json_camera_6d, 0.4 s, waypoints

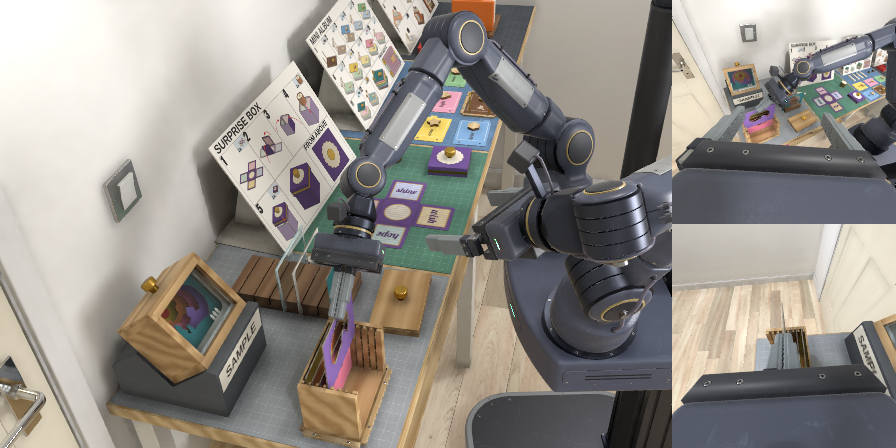R 2 140 1207, -19 96 -21, -95 -13 29, 1. L 171 -5 974, -53 -1 85, 74 -49 46, 110. Base. Camera 1072, -9 -79 -61
{"right": {"position": [0.002, 0.140, 1.207], "rotation": [-0.251, -0.251, -0.935, -0.949, -0.128, 0.289], "gripper": 0.001}, "left": {"position": [0.171, -0.005, 0.974], "rotation": [-0.405, -0.874, -0.268, 0.744, -0.486, 0.459], "gripper": 0.110}, "base": [0.000, 0.000, 0.000]}

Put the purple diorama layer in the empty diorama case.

{"right": {"position": [0.008, 0.191, 1.247], "rotation": [-0.250, -0.251, -0.935, -0.949, -0.127, 0.288], "gripper": 0.000}, "left": {"position": [0.171, -0.005, 0.974], "rotation": [-0.405, -0.875, -0.268, 0.744, -0.485, 0.460], "gripper": 0.110}, "base": [0.000, 0.000, 0.000]}
